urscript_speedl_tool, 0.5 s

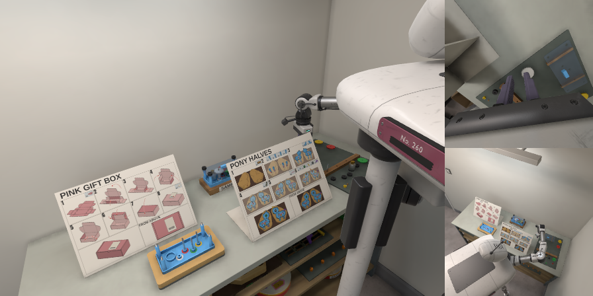R 335 587 1073, 0 100 0, -14 0 99, 22. Base. Camera 730, -4 46 89, 100 9 0

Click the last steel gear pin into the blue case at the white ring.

speedl(in_tool([-0.181, -0.141, 0.066, 0.00, 0.02, 0.10]), a=5)
rq_move(204)
set_base([0.000, 0.000, 0.000])
